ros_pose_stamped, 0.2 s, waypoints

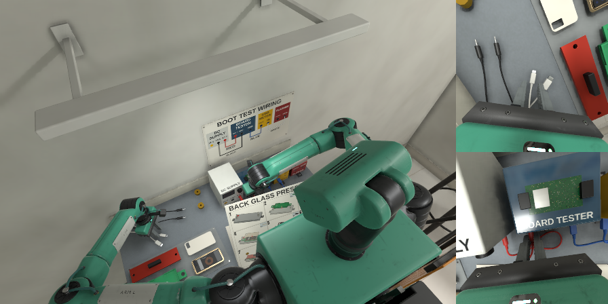R 495 -38 49, 19 -1 -98, 1 -100 1, 9. L 528 409 39, -12 -17 -98, -81 58 0, 23. Base. Camera -43 288 1108, 59 -24 -77, -43 -90 -5
right_pose: {position: {x: 0.4947, y: -0.0384, z: 0.0495}, orientation: {x: 0.996, y: 0.008, z: 0.094, w: 0.005}}
right_gripper: {position: 0.0094}
left_pose: {position: {x: 0.5276, y: 0.4093, z: 0.0392}, orientation: {x: 0.456, y: -0.884, z: 0.048, w: 0.091}}
left_gripper: {position: 0.0231}
base: {forward: 0.0000, left: 0.0000, turn_left: 0.000}

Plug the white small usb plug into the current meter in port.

right_pose: {position: {x: 0.5078, y: -0.0388, z: 0.0499}, orientation: {x: 0.995, y: 0.006, z: 0.100, w: 0.002}}
right_gripper: {position: 0.0005}
left_pose: {position: {x: 0.5280, y: 0.4095, z: 0.0390}, orientation: {x: 0.456, y: -0.884, z: 0.048, w: 0.092}}
